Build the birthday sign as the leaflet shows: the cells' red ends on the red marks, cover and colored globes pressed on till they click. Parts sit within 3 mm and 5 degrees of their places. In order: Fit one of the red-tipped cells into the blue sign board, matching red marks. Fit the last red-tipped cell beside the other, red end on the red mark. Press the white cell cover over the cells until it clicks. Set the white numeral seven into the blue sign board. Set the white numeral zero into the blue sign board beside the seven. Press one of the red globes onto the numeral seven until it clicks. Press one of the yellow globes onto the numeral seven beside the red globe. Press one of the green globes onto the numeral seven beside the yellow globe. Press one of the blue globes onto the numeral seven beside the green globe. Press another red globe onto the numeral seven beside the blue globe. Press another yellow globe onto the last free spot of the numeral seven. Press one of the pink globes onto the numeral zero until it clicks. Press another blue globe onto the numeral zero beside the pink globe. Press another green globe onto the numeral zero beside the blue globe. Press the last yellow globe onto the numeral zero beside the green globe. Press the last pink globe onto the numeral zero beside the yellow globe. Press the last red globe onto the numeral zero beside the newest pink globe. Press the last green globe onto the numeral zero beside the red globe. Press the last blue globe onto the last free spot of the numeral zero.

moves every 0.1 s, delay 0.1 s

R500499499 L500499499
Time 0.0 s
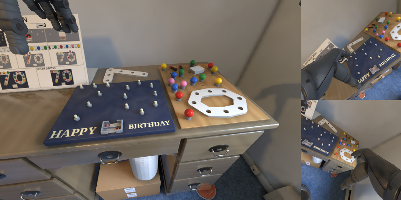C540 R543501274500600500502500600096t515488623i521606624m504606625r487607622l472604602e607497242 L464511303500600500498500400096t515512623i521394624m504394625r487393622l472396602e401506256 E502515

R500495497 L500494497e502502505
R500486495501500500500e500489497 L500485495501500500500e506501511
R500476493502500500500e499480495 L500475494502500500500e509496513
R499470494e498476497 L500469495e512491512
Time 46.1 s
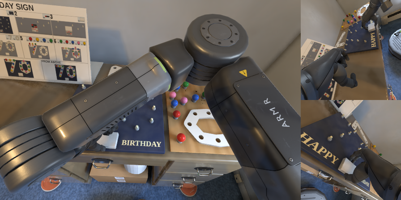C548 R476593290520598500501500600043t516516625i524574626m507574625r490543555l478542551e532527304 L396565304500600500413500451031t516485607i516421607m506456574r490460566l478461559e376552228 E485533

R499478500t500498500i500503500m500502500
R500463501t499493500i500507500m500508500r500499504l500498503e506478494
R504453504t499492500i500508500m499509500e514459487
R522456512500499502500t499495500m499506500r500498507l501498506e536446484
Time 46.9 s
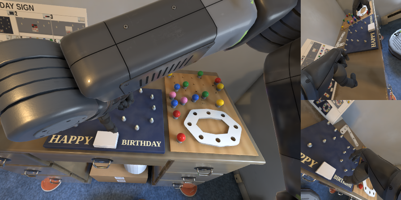C548 R489571298517599500500500600061t515508625i524584626m506584625r490541563l478540557e554505299 L396565304500600500413500451031t516485607i516421607m506456574r490460566l478461559e376552228 E485533

R563499531500498503500r500500502e581517497
R563499530500498503500l500500501e581523490
R563499530500498503500r500499501e579527482
R564499530500498504500e575536476
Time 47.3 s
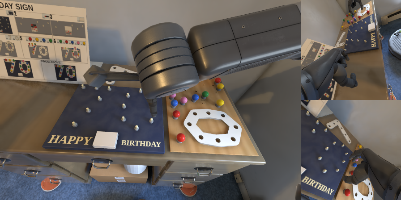C548 R513571311511599500497500600060t515509625i524584626m506584625r490541565l478540558e587512298 L396565304500600500413500451031t516485607i516421607m506456574r490460566l478461559e375552228 E485533

R564499531500498504500l501500501
R565499531500499504500
R565499531500499503500
R563499530500498503500
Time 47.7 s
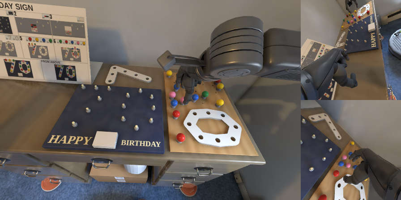C549 R538571324506600500494500600060t515509625i524584626m506584625r490540566l479540559e616527287 L395564304500600500413500451031t516485607i516421607m506456574r490460566l478461559e375552228 E485533

R561500529500498503500
R552506524500498503500
R541511519501499502500
R524515511
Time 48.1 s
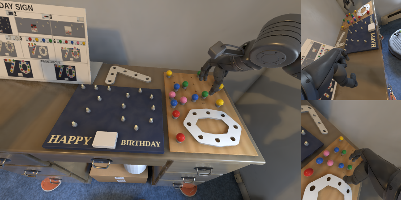C549 R561572336501600499491501600060t515509625i524584626m506584625r490540566l479540560e630540272 L395564304500600500413500451031t516485607i516421607m506456574r490460566l478461559e375552228 E485533

R509514504
R500509500
R499504499
hold
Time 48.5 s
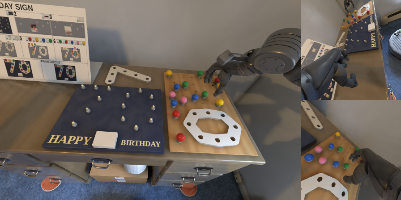C549 R568577339500600500491500600060t515509625i524584626m506584625r490540566l479540560e633543269 L395565304500600500413500451031t516485607i516421607m506456574r490460566l478461559e375552228 E485533

hold
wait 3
R499499499
hold
hold
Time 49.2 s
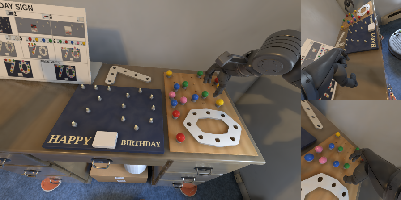C549 R567578339500600500491500600060t515509625i524584626m506584625r490540566l479540560e633544269 L395565304500600500413500451031t516485607i516421607m506456574r490460566l478461559e375552228 E485533

hold
B500501499
B502509489
B506522472
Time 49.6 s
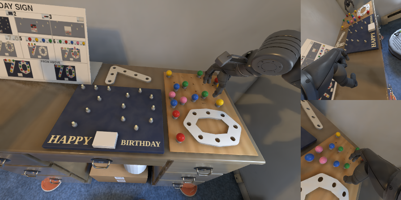C549 R567578339500600500491500600060t515509625i524584626m506584625r490540566l479540560e633543269 L395564304500600500413500451031t516485607i516421607m506456574r490460566l478461559e375552228 E485533

B509536456
B512545445
B513546443
B511542448
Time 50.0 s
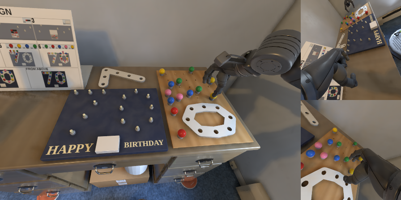C548 R567578340501600500491500600060t515509625i524584626m506584625r490540566l479540560e634543272 L395565304500600500413500451031t516485607i516421607m506456574r490460566l478461559e377552225 E485533

B508532460
B504517478
hold
hold
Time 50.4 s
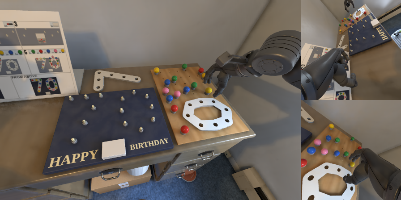C549 R568577339501600500491500600060t515509625i524584626m506584625r490540566l479540560e635544269 L396565304500600500413500451031t516485607i516421607m506456574r490460566l478461559e376552228 E485533

hold
hold
hold
hold
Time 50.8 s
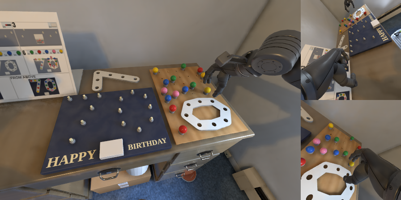C549 R567578339500600500491500600060t515509625i524584626m506584625r490540566l479540560e633543269 L395564304500600500413500451031t516485607i516421607m506456574r490460566l478461559e375552228 E485533

hold
hold
Rt500499500i499502500m500499500
Rt500494501i498507501m499485494
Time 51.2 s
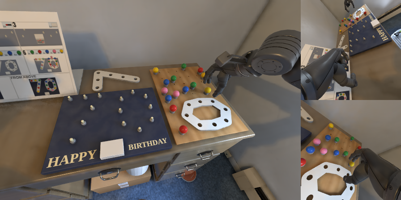C549 R567578339501600500491500600060t515509625i524584626m506584625r490540566l479540560e633543269 L395565304500600500413500451031t516485607i516421607m506456574r490460566l478461559e375552228 E485533

Rt500487500i495515500m499467477
Rt500483499i494517498m500464460
Rt500485498i494512497m500478459
Ri498506498
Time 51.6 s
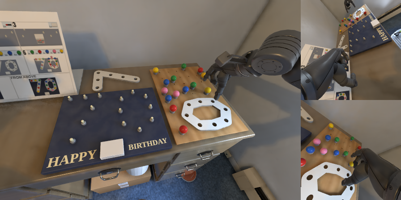C549 R567578339501600500491500600066t515493624i518602625m505547592r490540566l479540560e633543269 L395565304500600500413500451031t516485607i516421607m506456574r490460566l478461559e375552228 E485533

Ri498502499 L500499499
Ri499501500m501500497
hold
Rm500500499
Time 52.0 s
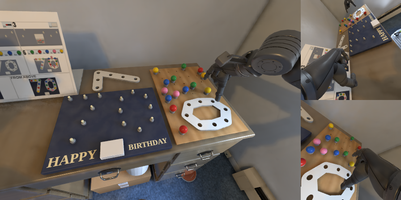C549 R567578339500600500491500600072t515488623i515606624m506544575r490540566l479540560e633543269 L395565304500600500413500451031t516485607i516421607m506456574r490460566l478461559e375552228 E485533

Rt500503501i500499500
Rt500510502i499494502 L504499503500498500500
Rt500515501i499489501 L511500509501496501500
Rt500512499i500485499 L522502520501493501500
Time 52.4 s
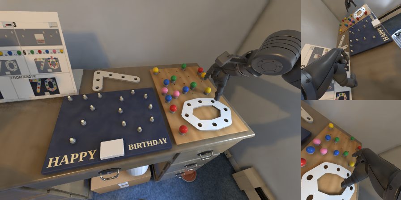C549 R567578339501600500491500600063t515495625i515602625m506544575r490540566l479540560e633543269 L396565305500600500414500449031t516485607i516421607m506456574r490460566l478461559e375552228 E485533

Rt500509495i500488496 L531504530501489502500
Rt500508489i500490488 L540505538502486502500
Rt501511486i501490487 L546505544502483503500
R500502499t501512497i501492498m500500498r500501499l500500499 L550505547503482503500e519495535
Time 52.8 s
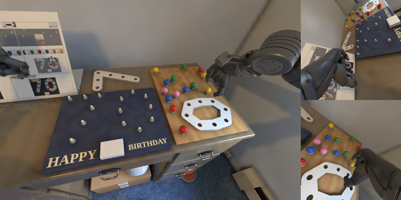C549 R567578339501600500491500600039t515510617i515583617m506544575r490540566l479540560e633543269 L409567318497600501423498436031t516485607i516421607m506456574r490460566l478461559e378553236 E485533

R500506499t500500499i500500498m500499500r500501500l500499500 L550505548503482503500
R500512499t500500497i500500499 L550505548503482503500
R500518499t500509493i501491495m500500498r500500499l500500499 L549505548503482503500
R499523499t499498497i500500496m500501500r500499500l500501500 L550506548503481504500
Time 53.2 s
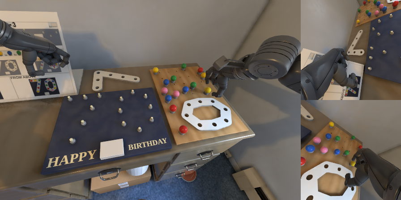C549 R567581339501600500491500600031t516515612i516579613m506543574r490541566l479539559e633544268 L428569338493600502441497419031t516485607i516421607m506456574r490460566l478461559e387551251 E485533

R499527499t500498501i500501500 L550506548503481504500
R499526499500499501500t500505499i500494498m500500499r500500499l500500499 L550505549504482503500
R500521499t500499497i500501497m500500501r500500501l500499500 L549505548504482503500e558488538
R499515499t500503499i500497498m500500499r500500499 L547509546503482503500e563488534
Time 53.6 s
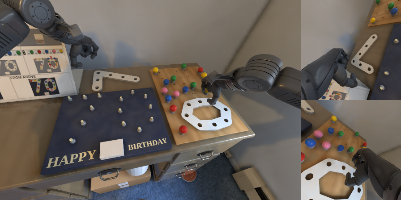C549 R567592339500600500490500600024t515520610i516573610m506544573r490540565l479539559e633546268 L448572358488599502463498407031t516485607i516421607m506456574r490460566l478461559e405548268 E485533

R499511498t500496498i499505499m500500501r500500501 L543514543503483503500
R499506499t500497499 L532525534503487503500
Ri500504499 L518535521502492502500
R499499499 L504542509502496501500
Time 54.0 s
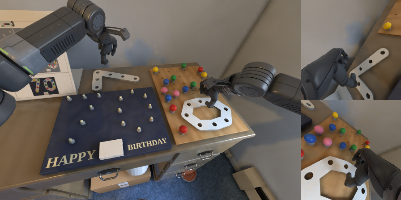C549 R567596339500600500490500600029t516516607i516577608m506544574r490540566l478539559e633547267 L463579374483599502483499401031t516485607i516421607m506456574r490460566l478461559e429545280 E485533

L497541503
L496534500501499500500
L497524499
L498513499
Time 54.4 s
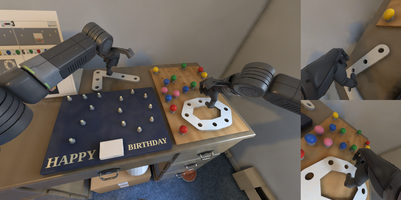C549 R567596339500600500490500600031t515515607i516579607m506544574r490540566l478539559e634547267 L463595376483598502486500401031t516485607i516421607m506456574r490460566l478461559e431553281 E485533

L499506499
hold
hold
hold
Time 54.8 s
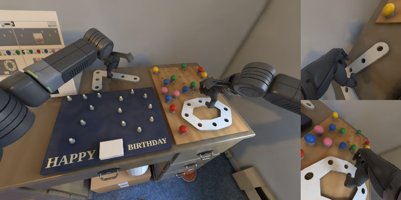C549 R567596339500600500490500600031t515515607i516579607m506544574r490540566l478539559e633547267 L463598376483598502486500401031t516485607i516421607m506456574r490460566l478461559e431555281 E485533

hold
hold
L499499498
hold
L498499498
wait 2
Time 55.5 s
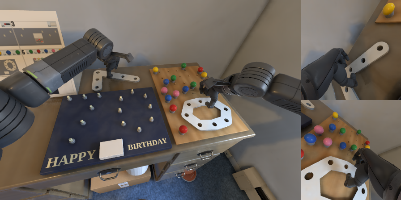C549 R567596339500600500490500600031t515515607i516579607m506544574r490540566l478539559e633547267 L463598376483598502486500401031t516485607i516421607m506456574r490460566l478461559e431555281 E485533

hold
L499500499
L498503499500501500500
L498507499
L497509499
L497510499
